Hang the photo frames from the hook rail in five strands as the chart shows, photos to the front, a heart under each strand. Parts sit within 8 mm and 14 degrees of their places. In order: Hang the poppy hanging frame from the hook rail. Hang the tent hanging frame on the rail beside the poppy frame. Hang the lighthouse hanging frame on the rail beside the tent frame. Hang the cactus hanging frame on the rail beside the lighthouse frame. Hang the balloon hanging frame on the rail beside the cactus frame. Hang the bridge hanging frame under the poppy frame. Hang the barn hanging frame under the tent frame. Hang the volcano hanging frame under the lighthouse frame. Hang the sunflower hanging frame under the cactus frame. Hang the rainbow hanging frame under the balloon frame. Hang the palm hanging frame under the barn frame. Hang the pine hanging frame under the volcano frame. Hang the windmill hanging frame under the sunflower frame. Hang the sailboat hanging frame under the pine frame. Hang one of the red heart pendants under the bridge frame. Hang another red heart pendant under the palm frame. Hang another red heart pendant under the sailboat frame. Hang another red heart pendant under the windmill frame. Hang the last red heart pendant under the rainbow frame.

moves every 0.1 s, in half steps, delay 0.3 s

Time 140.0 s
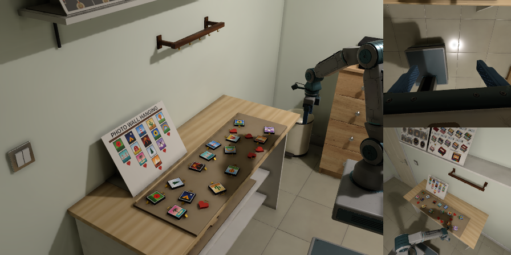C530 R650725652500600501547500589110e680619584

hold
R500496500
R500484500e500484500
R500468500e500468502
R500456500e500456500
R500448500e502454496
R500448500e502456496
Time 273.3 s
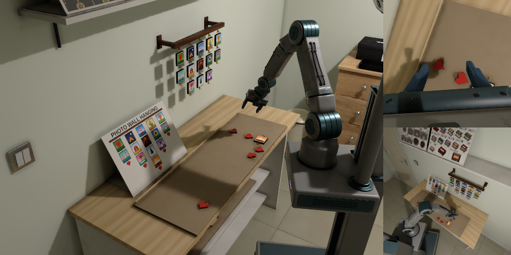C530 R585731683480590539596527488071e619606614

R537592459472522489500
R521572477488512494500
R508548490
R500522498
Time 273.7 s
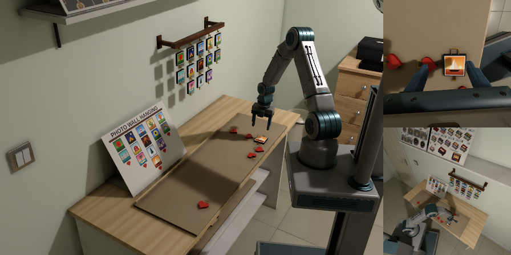C530 R597751669498600503588503453071e619616625

hold
hold
R500508500
R502516500500502500500
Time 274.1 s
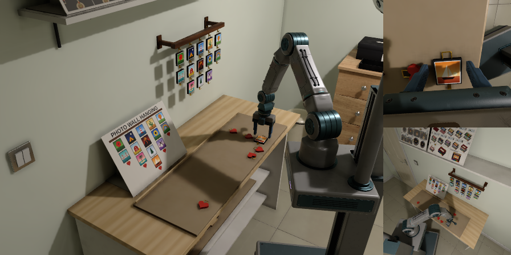C530 R599760667500600500587500450071e616623631

R502520500
R500520498500502500500
R500512498
hold
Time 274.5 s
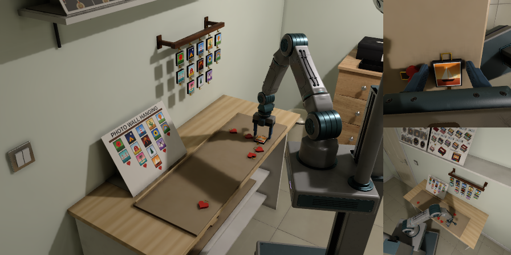C530 R599762667500600500586500449071e616624632

hold
R500500500500500500478
hold
hold
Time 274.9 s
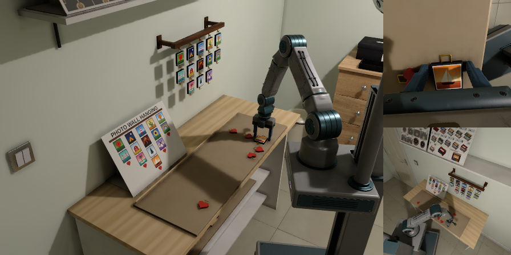C530 R599764667500600500586500449071e615626633

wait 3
R500484500e514488494
R496462502502498502500e516474484
R480432511508492504500e515452466
R459412521518482508500e513442452
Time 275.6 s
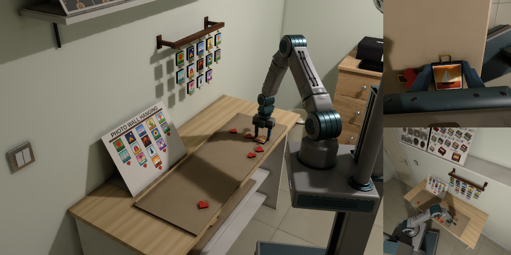C530 R599764667500600500586500449057e615626633

R433412534536464517500e505440444
R415420548553448521500e493450448
R401432555563440522490e471466455
R390438557567440522500e447484463
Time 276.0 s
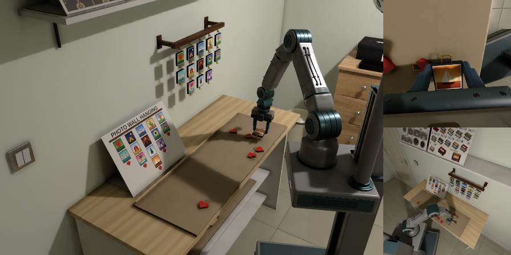C530 R595752670497600506589506455057e618617627

R385442555570440520500e433500474
R382442557572442518500
R384446557574442518500
R384450557574444520500
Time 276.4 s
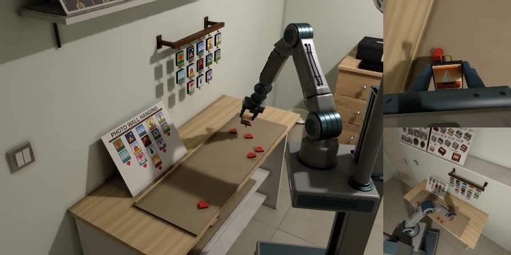C530 R575736680472587541595530502057e613610617

R387452555576446520500
R389454551574450518500
R397460549560462514500
R407464548544476509500
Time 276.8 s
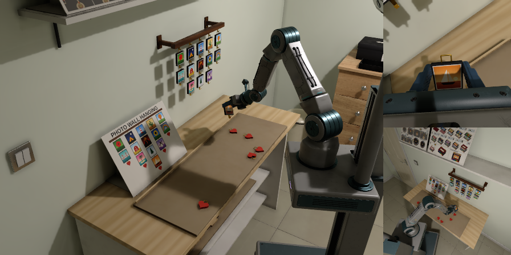C530 R550724692440553560579526556057e601616618

R431472538524490505500
R457482527
R482492516502500500500
hold
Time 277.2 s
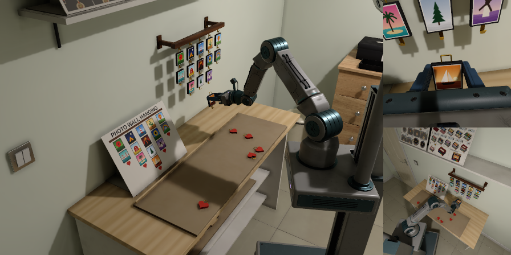C530 R528715702419521555557502582057e593629626

hold
hold
hold
hold
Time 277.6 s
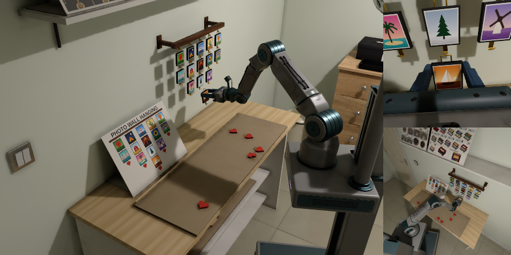C530 R522713705418518555556499583057e591631626

R490498506
R480494509
R478494511
R484498510
R488502508502500502500
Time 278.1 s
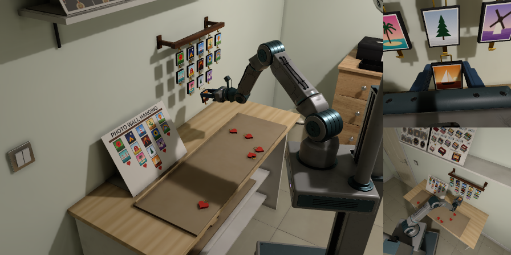C530 R521712706418518555556499583057e591631627

R490506506504500504500
R492508506506500510500
R494508506508500514500
R494510504510500514500
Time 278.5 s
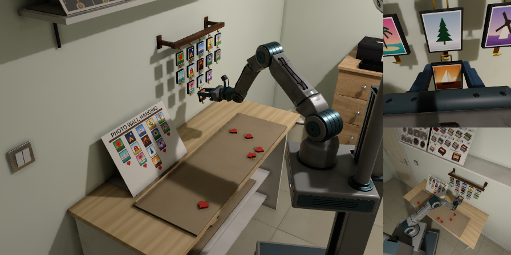C530 R517712708418517555556499583057e589633627

R494506504510502514500
hold
R500502500
hold
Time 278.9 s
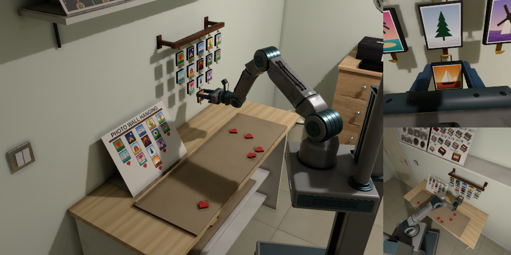C530 R516714709417506556556499583057e588639630

hold
R500500500500500500514
hold
hold
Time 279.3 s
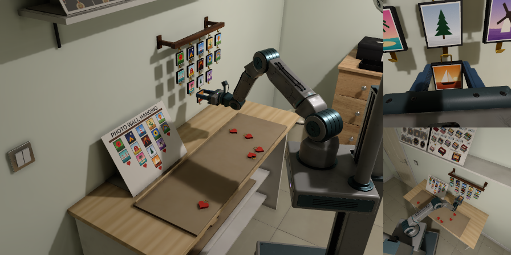C530 R515714709418503556556500583057e587641631

hold
R502500498
R514500488
R527500473
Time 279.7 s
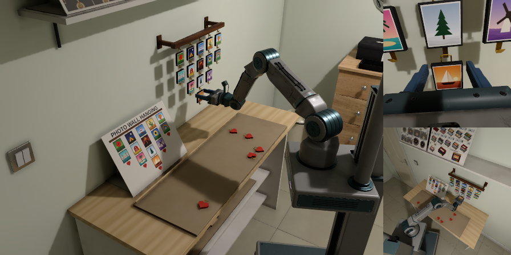C530 R515714709418503556556500583071e587641631

R538502441498498500500
R540508407492496498489
R531512379480490491500
R516518364466486487500
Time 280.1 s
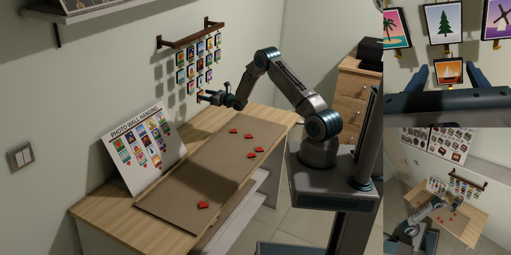C530 R519715705417503556556500583071e588639630

R504524356448484483500
R498528352435484476500
R498528350425490474500
R498530352423500472500
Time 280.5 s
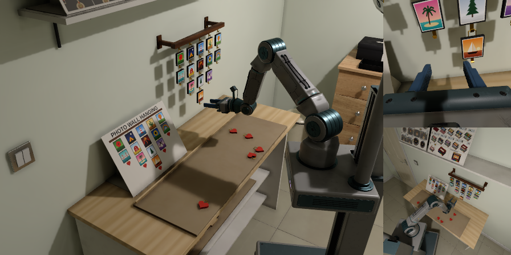C530 R525718680414518548551512585060e591628624

R496532354425510468500
R494530354429518466500
R492528354435526464500
R492528356443532462500
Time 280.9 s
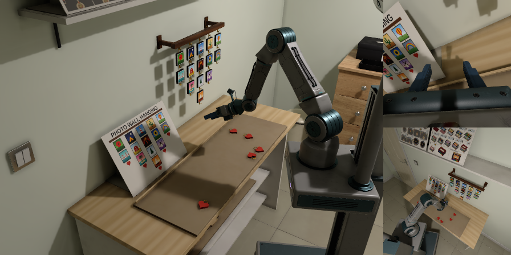C530 R524724649420554526553545572060e596613612

R494530360451538461500
R494530362459542461500
R492530362467544461500
R490528364471544463500
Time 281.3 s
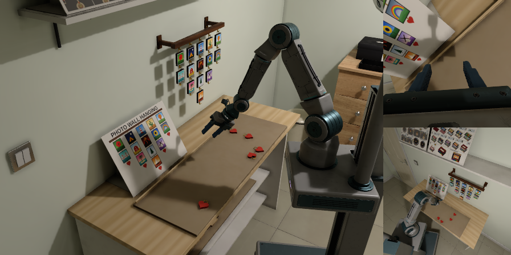C530 R523730618441580510578553534060e596605602

R490528366477544463500e435510398
R489530370483546464500e437518396
R489532370487546466500e439526396
R487534368491544470500e443534400
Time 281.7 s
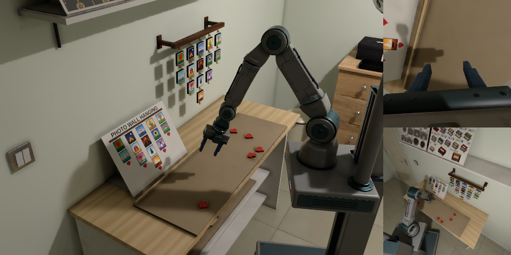C530 R521737589467594503594533495060e584604583

R485538368495536474500
R483546374497528480500
R483556388498520488500
R486562408498512494500
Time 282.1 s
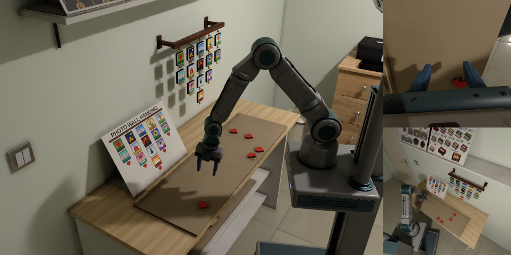C530 R518744561492600501592508462060e571609562

R491556444
R495544476
R498524496
hold
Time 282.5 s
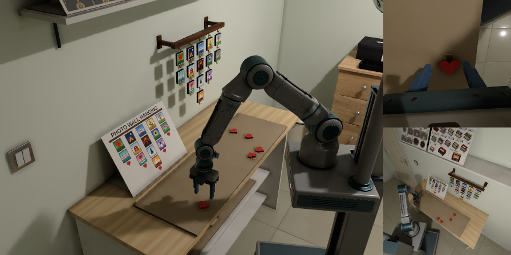C530 R515756538501600500587500450060e561620545

hold
hold
R500508498500504500500
R500516498500508500500
R500520498
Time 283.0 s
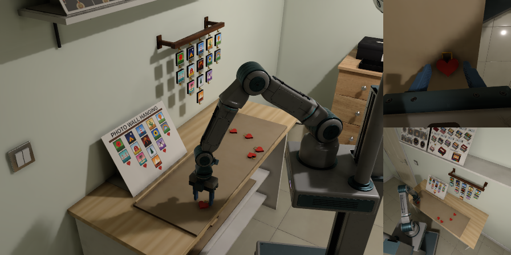C530 R515760537500600500587500450060e558625542

R500518500500504500500
R500512500
hold
hold
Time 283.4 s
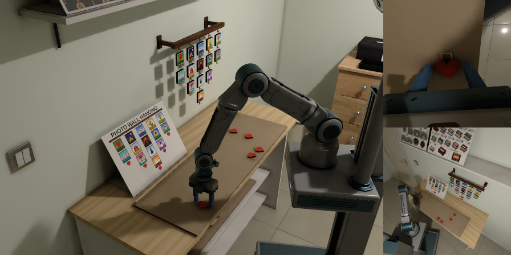C530 R515763537500600500585500447060e556627542

R502498500500500500477
hold
R500500500
hold
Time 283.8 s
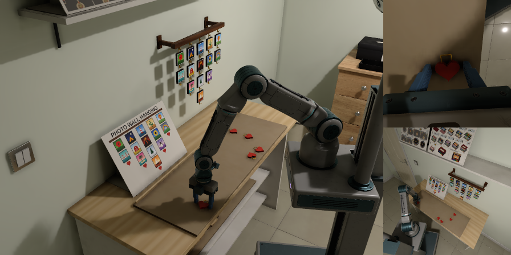C530 R515764537500600500584500446060e556628541

hold
hold
R500484500
R500466504500498500500
R499438522500496502500
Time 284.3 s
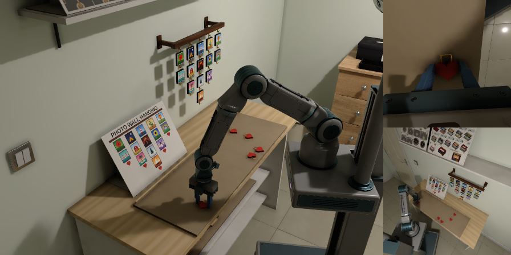C530 R515764537500600500584500446045e556628541

R501418546500492504500
R498412574500484510500
R496418594500472518500e554436581
R493428608501460526500e560442596
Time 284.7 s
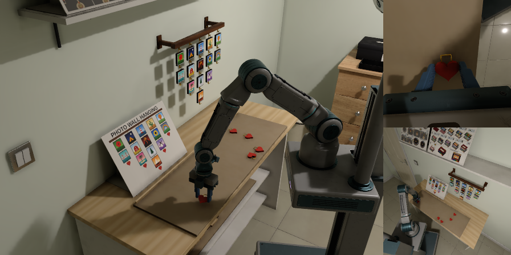C530 R515755540499600500585501448045e559623543

R491434614505452532500e563450600
R491442610509452536500
R489448606513452538500
R489454602515454536500
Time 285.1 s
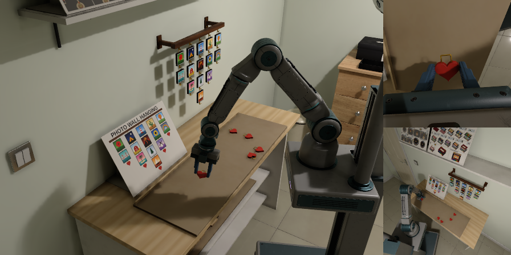C530 R514738560484599499594515469045e571609558

R489454602519456537500
R487454608527456539500
R487452614535454541500
R487450622547456541500
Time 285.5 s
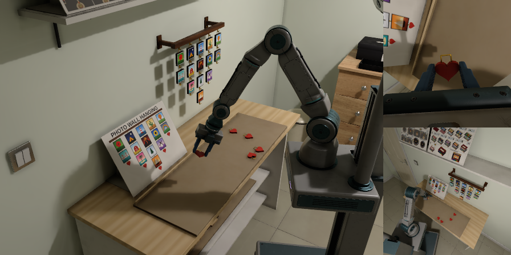C530 R511727583458591499591542505045e585602579

R487448628557460542500
R485448630567468538500
R485448632575478534500
R485446632581492530500
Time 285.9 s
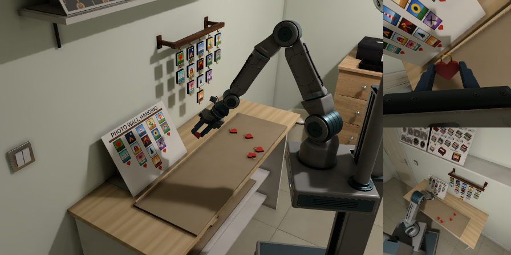C530 R509716607433574505567557547045e597601595

R485446632583504526500
R482446634578514520500
R481446632568520516500
R475446617548520513500
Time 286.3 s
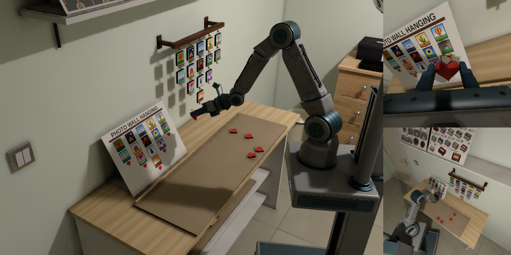C530 R506705635416547528547534582045e595602595

R469452597528514509500
R468464567512508504500
R473476537
R486488514
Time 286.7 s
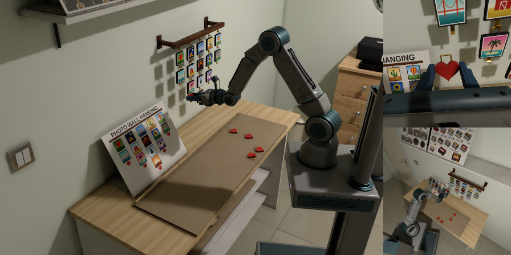C530 R501694660417520552554503584045e585608596

hold
R500500500
hold
R498500500
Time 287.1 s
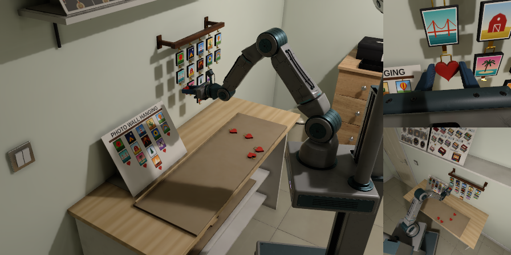C530 R496690667418518555556501583045e584610597

R490496504
R480494507502500500500
R478494509
R482498512
R490502510500500502500
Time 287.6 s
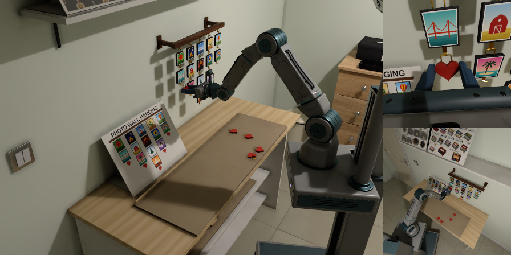C530 R495689668418518555556501583045e583610597

R492506508502500504500
R492508504506500508500
R492510504510500512500
R494508504510500514500
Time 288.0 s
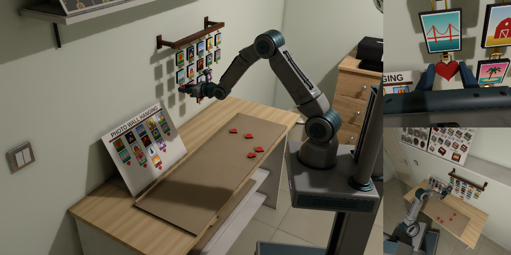C530 R492689670418516555556501583045e581612598

R496506504510500514500
R498504502
R500502500502500504500
R500498500
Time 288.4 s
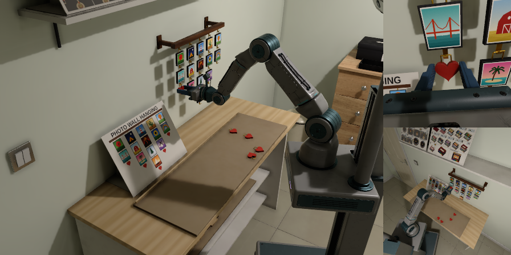C530 R490691671417506556556501583045e578617601

hold
R500500500500500500514
hold
hold
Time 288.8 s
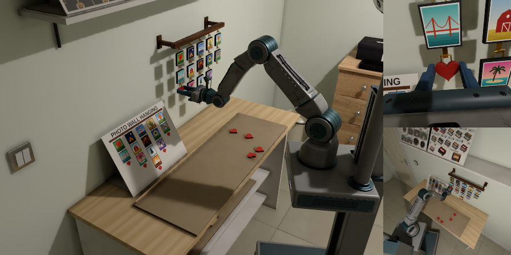C530 R490691671417502556556501583045e576619602

hold
R502500498
R514500490
R533502481500500498500
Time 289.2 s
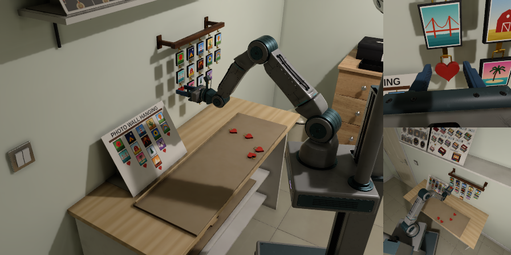C530 R490691671417502556556501583059e576619602

R561510464502502490500
R585522452507504478500
R593534448513508452500
R591544454520508428500
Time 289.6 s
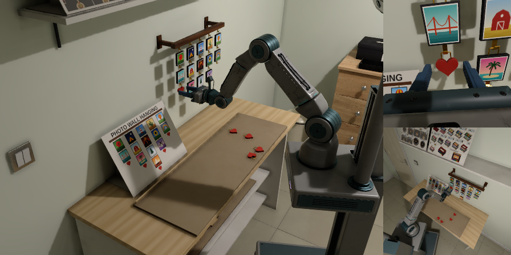C530 R495692668417503556556500583059e578617601

R583546460522502415500
R575546466520494409500
R571546468518484408500
R571548466516474410500
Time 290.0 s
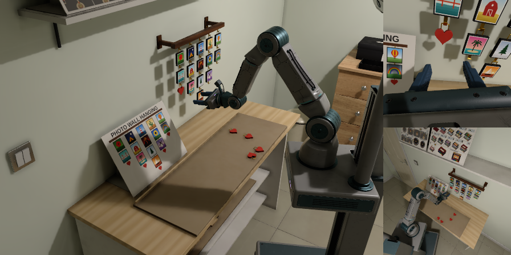C530 R514699658426528561554469579059e583608591

R571548466514464414500
R571548464508456418500
R571548464504448422500
R571550464500442428500
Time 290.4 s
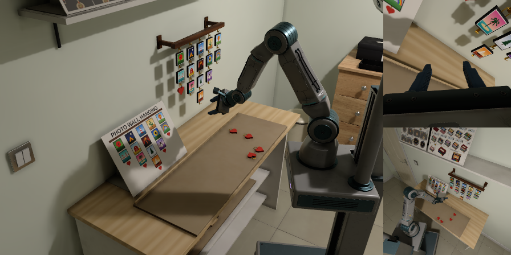C530 R529709651447561559510436576059e587600578

R571550464496438434500
R569550464492434442500
R565548466487434450500
R563548468485434456500e550506581
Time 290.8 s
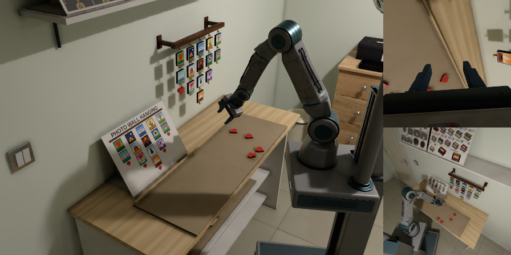C530 R544720643467584544447445564059e590598575

R561552466483428462500
R563558460481424465500
R571566462479420469500
R571576462477420473500
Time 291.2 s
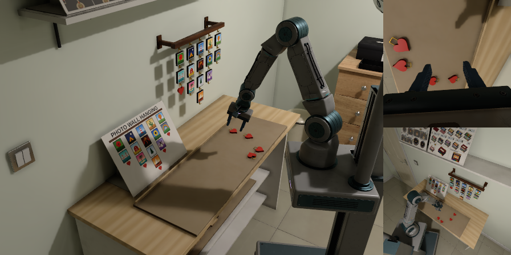C530 R558730636484596524408477530059e600598590

R563586466480436483500
R553590471488456492500
R532576483494478496500
R514552492
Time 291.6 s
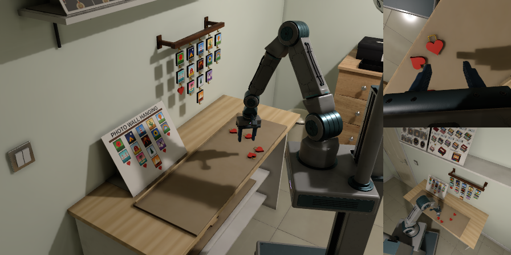C530 R573745628498600504403499476059e607605609

R504526500
R500508500
hold
hold
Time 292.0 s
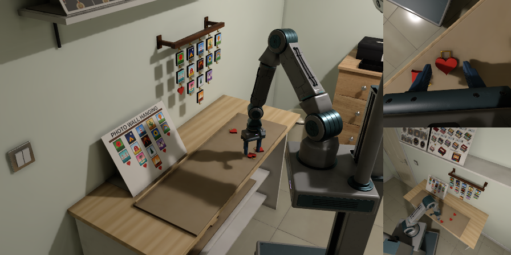C530 R579760625500600500407500462059e599615617

R502508502500504500500
R502516502500508500500
R502520502500508500500
R500520502
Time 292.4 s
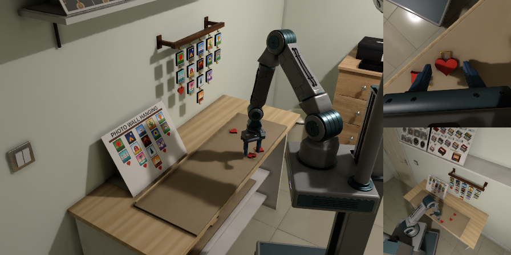C530 R578760625500600500407500463059e598616617

R502512500
R500504500
hold
R500500500500500500478
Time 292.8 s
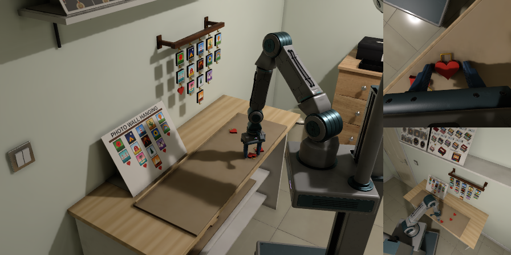C530 R579764626500600500406500467059e594619618

hold
hold
hold
hold
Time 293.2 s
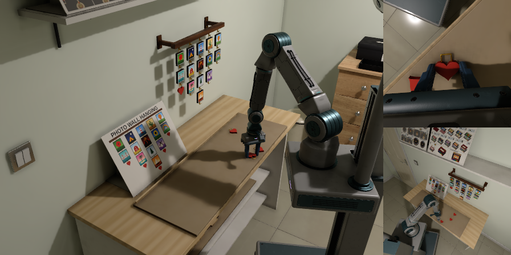C530 R579764626500600500406500467045e593619618

hold
R500484500
R496462504502502500500
R486436516508512502500
R471420527514524506500
R461426539520536513500
R459446543524546517500
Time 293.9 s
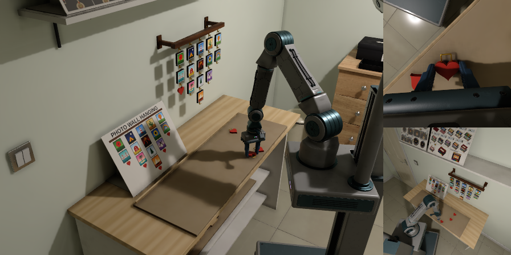C530 R578761626500600500405500467045e597616617

R459462543525554523500
R459466543525556527500
R457466545525558531500
R455466549523560537500
